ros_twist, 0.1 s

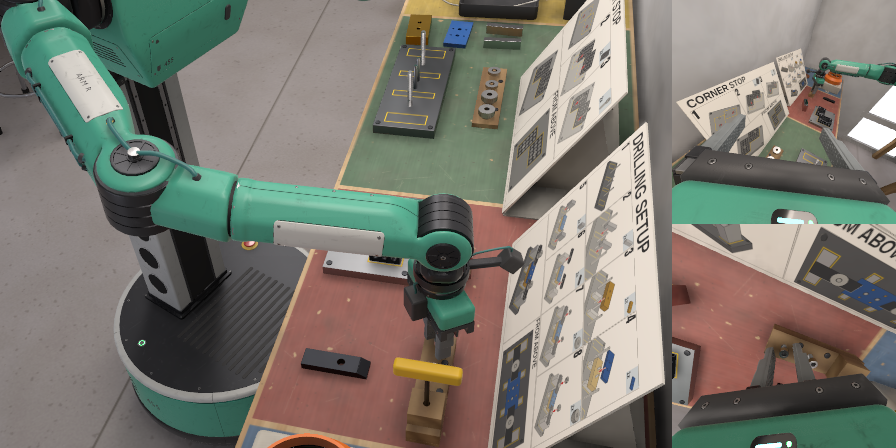R 768 -227 46, 0 -1 -100, 82 -58 1, 26. L 468 434 332, 66 -68 -33, -71 -70 2, 110. Base. Camera 1074 -786 886, -46 55 -69, 80 59 -7

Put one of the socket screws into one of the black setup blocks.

right_twist: {linear: {x: 0.000, y: 0.000, z: 0.000}, angular: {x: 0.00, y: 0.00, z: 0.00}}
right_gripper: {position: 0.000}
left_twist: {linear: {x: 0.000, y: 0.000, z: 0.000}, angular: {x: 0.00, y: 0.00, z: 0.00}}
left_gripper: {position: 0.110}
cmd_vel: {linear: {x: 0.000, y: 0.000}, angular: {z: 0.00}}
